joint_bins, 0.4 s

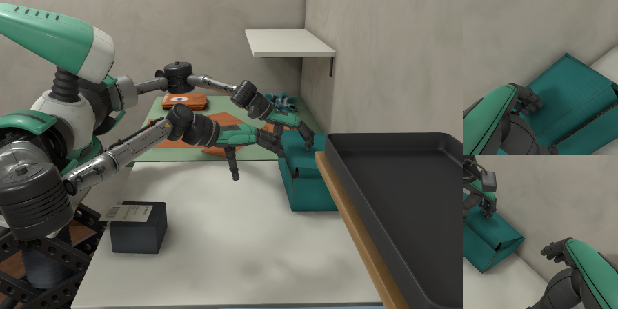R joints 123 63 -94 126 51 -51 61, 575 -110 1002, 43 17 -88, 83 30 47, 96, tips 15 -10 124, 21 104 125, 4 104 126, -13 105 122, -28 102 104. L joints 113 43 -93 96 51 -64 64, 688 147 928, 24 1 -97, -97 -2 -24, 66, tips 15 -6 124, 21 -86 125, 4 -88 125, -12 -88 122, -28 -88 110. Torso joints 143. Base. Camera 566 -1029 1418, -5 92 -40, 100 5 0

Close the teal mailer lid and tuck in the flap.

128 128 128 128 128 128 128 255 128 128 128 128 128 128 128 128 128 128 128 128 128 128 128 127 126 128 126 132 126 126 171 128 128 128 128 127 128 128 129 128 128 128 128 128 128 128 128 128 128 128
